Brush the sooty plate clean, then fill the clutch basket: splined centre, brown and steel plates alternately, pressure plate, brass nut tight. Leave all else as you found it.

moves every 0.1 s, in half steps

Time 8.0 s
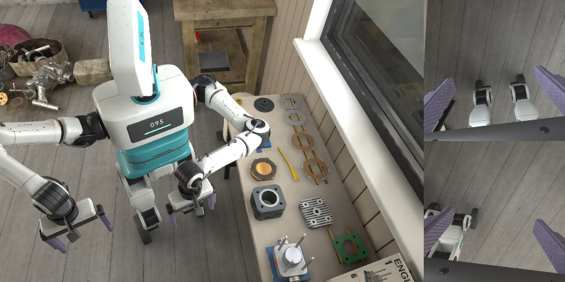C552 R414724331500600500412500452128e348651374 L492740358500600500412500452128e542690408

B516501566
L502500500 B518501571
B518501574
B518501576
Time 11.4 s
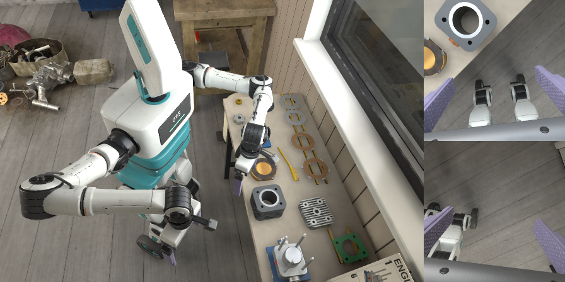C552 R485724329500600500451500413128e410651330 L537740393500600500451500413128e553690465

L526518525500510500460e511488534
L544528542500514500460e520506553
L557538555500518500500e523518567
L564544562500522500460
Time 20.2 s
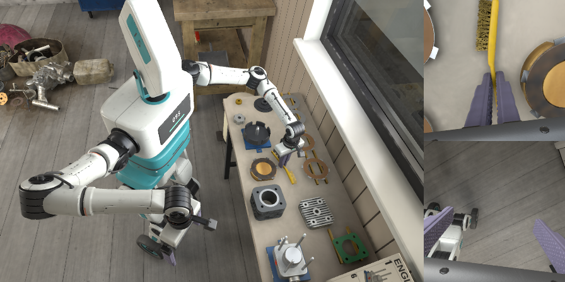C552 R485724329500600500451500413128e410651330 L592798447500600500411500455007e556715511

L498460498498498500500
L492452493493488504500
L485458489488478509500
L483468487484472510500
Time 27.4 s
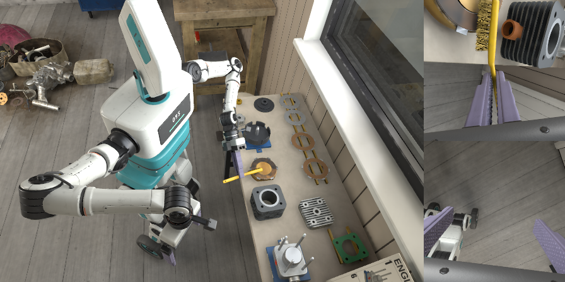C552 R485724329500600500451500413128e410651330 L541784423521564426543426448007e533728546

L481504508
L433504494
L461502500
L518502517
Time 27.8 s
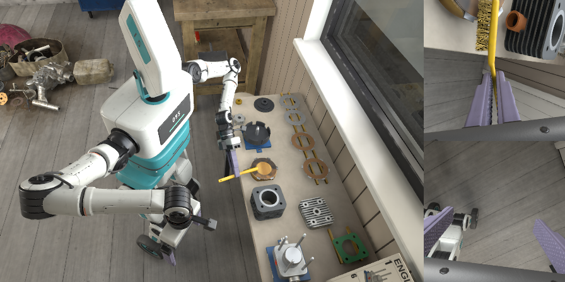C552 R485724329500600500451500413128e410651330 L535784423522564426542426448007e530730547

L549502528
L545502527
L488504509
L435504494e492526493
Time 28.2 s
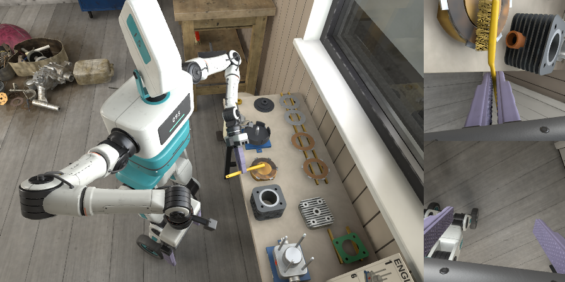C552 R485724329500600500451500413128e410651330 L541784428521564426542426448007e530723551

L464504504e497506497
L523502520
L555502529
L551504528
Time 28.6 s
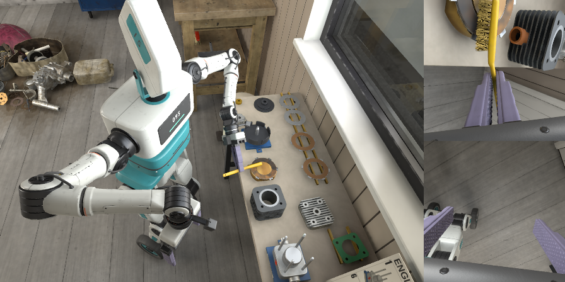C552 R485724329500600500451500413128e410651330 L542784431521564426543426448007e530720553

L490504510
L438504495
L466504503
L527502521
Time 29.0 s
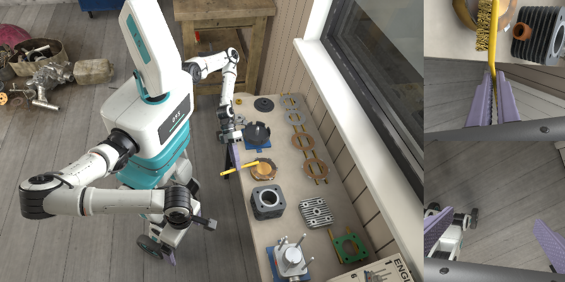C552 R484724329500600500451500413128e410651330 L537784433522564426543426448007e528720554

L562502530
L557502529
L494504511
L438504495
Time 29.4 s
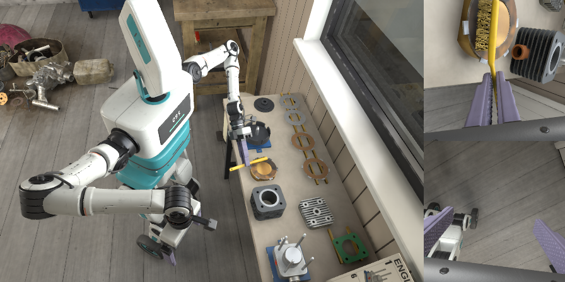C552 R485724329500600500451500413128e410651330 L547784438521564426543426448007e527713557

L468504503
L532502518
L569502524
L573502523
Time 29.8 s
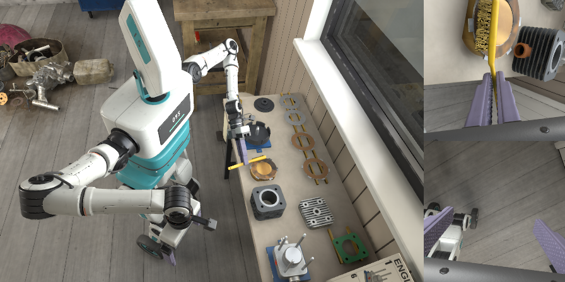C552 R485724329500600500451500413128e410651330 L548784440521564426543426448007e527710558

L546502515
hold
L502504500
hold
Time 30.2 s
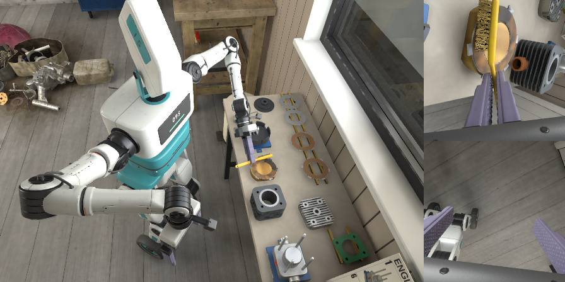C552 R485724329500600500451500413128e410651330 L554784442521564426543426448007e527708558

L491504498
L454504487
L424504478
L469504488
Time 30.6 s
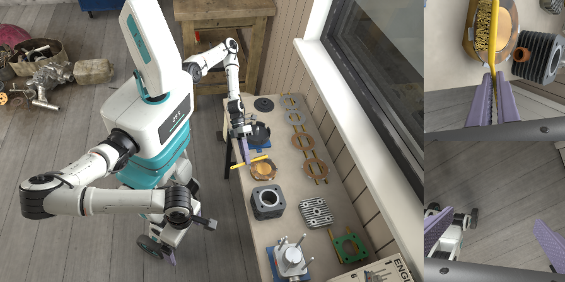C552 R485724329500600500451500413128e410651330 L546784440522564426542426448007e526711558

L536504507
L570504513
L570504512500500502500
L524504499
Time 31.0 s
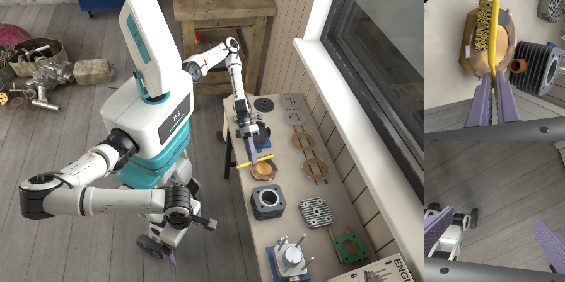C552 R485724329500600500451500413128e410651330 L557784441521564426543426448007e528709557

L474504485
L448504478
L453502480
L498502490
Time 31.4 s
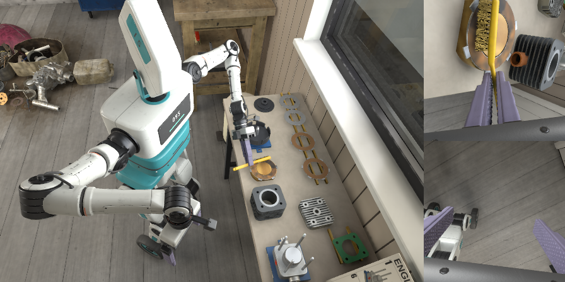C552 R485724329500600500451500413128e410651330 L550784438522564427543426448007e528712557

L546504502
L569504508e516486490
L565504506
L520502498
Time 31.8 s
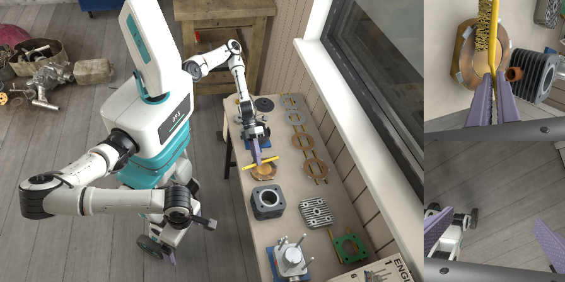C552 R485724329500600500451500413128e410651330 L561784439521564426543426448007e530711555

L472504486
L448504478
L453502480
L496502489
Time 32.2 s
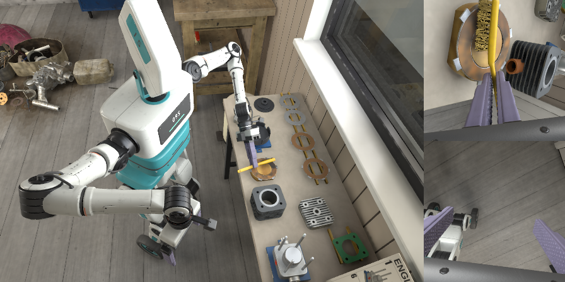C552 R485724329500600500451500413128e410651330 L556784436522564427543426448007e530714554

L541502499
L562502505
L559502506
L516502497
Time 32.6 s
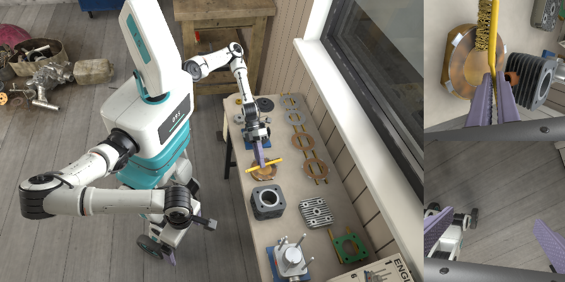C552 R485724329500600500451500413128e410651330 L566784436521564426543426448007e533713552

L470504486
L449504480
L453502480
L493502487
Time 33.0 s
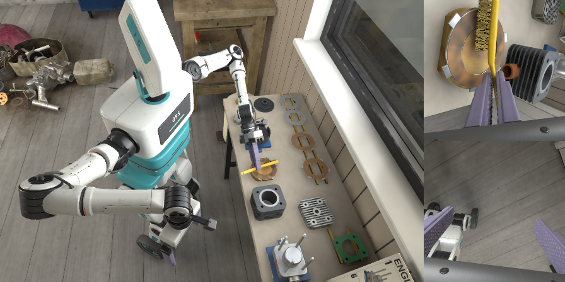C552 R485724329500600500451500413128e410651330 L559784432522564427543426448007e532716552

L536502498
L556502504
L547502502
L491504486
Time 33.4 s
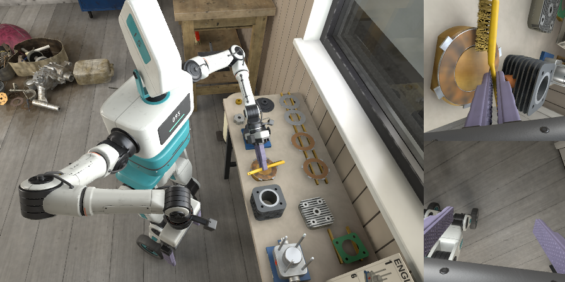C552 R485724329500600500451500413128e410651330 L568784432521564426543426448007e535715550

L440504470e502522491
L465502479
L517502492
L543502501
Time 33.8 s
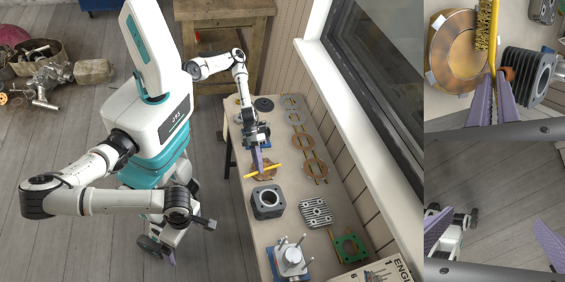C552 R484724329500600500451500413128e410651330 L563784428521564427543426448007e536718548

L539502500
L484504483
L438504468
L462502477
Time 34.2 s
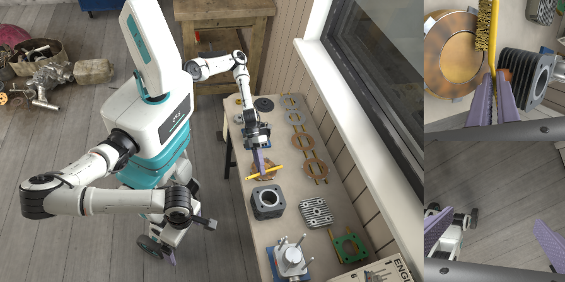C552 R485724329500600500451500413128e410651330 L564784426521564426543426448007e536720546

L512500491
L538500498
L532502497
L480504482
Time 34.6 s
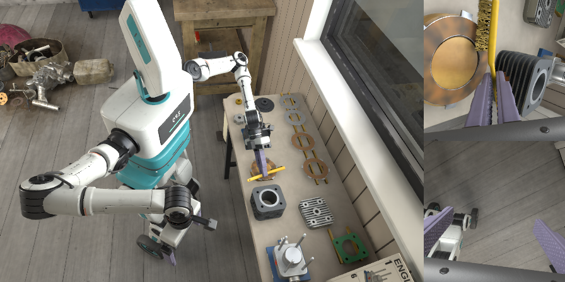C552 R485724329500600500451500413128e410651330 L566784424521564426543426448007e538720544

L434504469
L458502476
L508502490
L531500493
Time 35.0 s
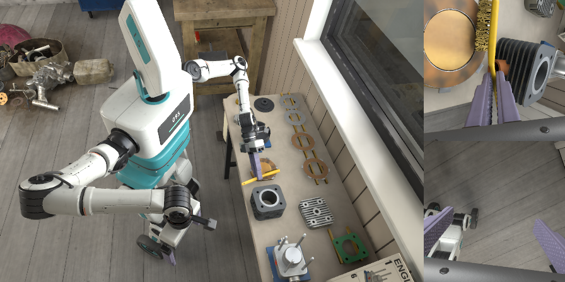C552 R484724329500600500451500413128e410651330 L561784420522565427543427448007e538724542

L525500493e512490489
L477502478
L433500475
L462486502
